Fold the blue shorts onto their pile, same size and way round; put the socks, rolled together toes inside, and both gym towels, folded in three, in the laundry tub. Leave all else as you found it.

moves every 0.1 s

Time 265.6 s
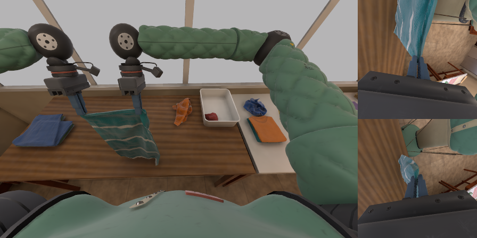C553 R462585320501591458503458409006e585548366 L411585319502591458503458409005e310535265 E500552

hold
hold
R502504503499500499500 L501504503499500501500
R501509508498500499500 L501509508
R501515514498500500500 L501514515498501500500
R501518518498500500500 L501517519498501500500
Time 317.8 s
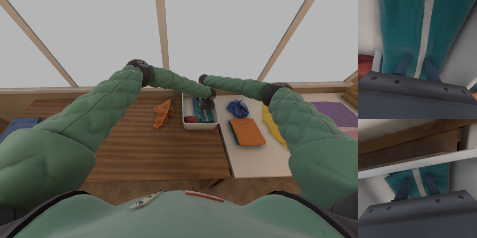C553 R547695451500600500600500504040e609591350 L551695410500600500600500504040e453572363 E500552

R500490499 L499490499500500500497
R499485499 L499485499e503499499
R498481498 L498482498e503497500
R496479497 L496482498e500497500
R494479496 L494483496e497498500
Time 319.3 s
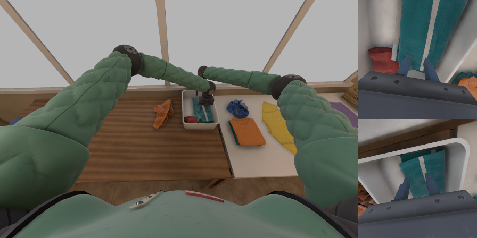C553 R542676448500600500600500504040e615581350 L546680408500600500600500504034e445559365 E500552

hold
hold
R497491498e488500506 L497489498500501500500
R495484498500501500500 L494479497500503500503
R489477497500502500500 L485471495500505500500
R483475496500503500500 L475470491500506500505e477485501
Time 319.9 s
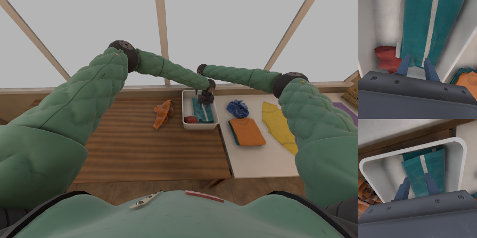C553 R540671448500600500600500502040e615579351 L543673406499600500600501499037e440555365 E500552

R476477495500503502500 L467475489500508500500e470486500
R474483494500503504500e487504504 L463484487500510500500e469492499
R475489493500502505500e487504505 L461491485500510500500e468496497
R476492493500502505500 L460493485500509500500e467496497
R476493494500502505500 L460495484499508500500e467498496
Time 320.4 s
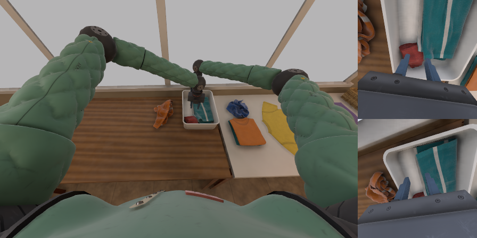C553 R528663445494600500600506498040e614576352 L525665400500600501599500483039e421544365 E500552

R476493494500502504500 L460494484499507500503e467497495
R476493493500502504500 L459495483500507500500
R476494492500502504500 L459497483500507500500
R476496493500502505500 L459497483500508500500e467500492
R477497494501502505500 L460497485500508501500e468498491
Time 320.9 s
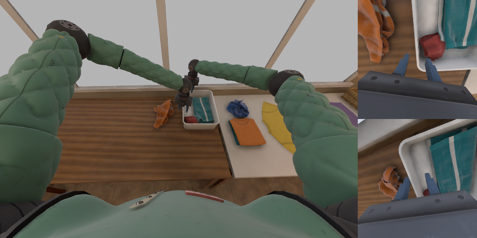C553 R516661442486599501599514494040e612578353 L504664392501600501595500470042e402539360 E500552

R478498494501502504500 L460499485500507501500e470501491
R479499494500502504500 L460502485499507500500e469504490
R478499495500501504500 L459503485499507500500e466508488
R480500495501502504500 L459506485500507500500e460521485
R480500494501502504500 L460507485500507500500e461521484
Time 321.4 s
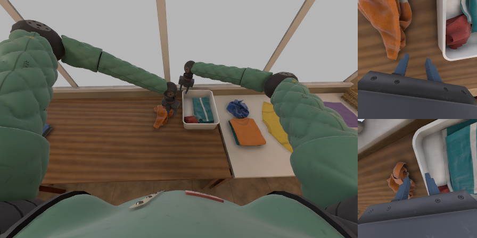C553 R505662440478598502597522491040e609581354 L483665384500600500590500457042e381540353 E500552

R480499495501502504500 L461508485500507500503e466518484
R480502494500502505500 L462510485500508501500e465524482
R479501494501503506500 L463512485500509501500e466526481
R475506493501503506500 L465518486500507500500e473521484
R473509492501503506500 L470522488500505500500e482516488
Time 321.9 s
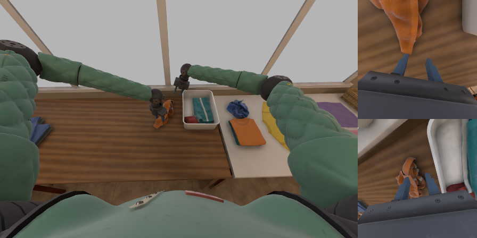C553 R494663437469595505594531487040e606585354 L463672377500600500583500445045e362549342 E500552

R479512492501503506500 L479522492500503500500e486524490
R488511495501502504500 L490516496500502500500e492529493
R495506497 L497509497e496522496
R499500497500500501500
R501498498 L501498499
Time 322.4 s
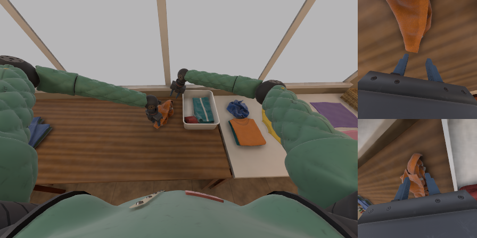C553 R487668435464593506592536484040e604590353 L457680375500600500581500442045e357558337 E500552

hold
hold
hold
R502499499 L502499499
hold
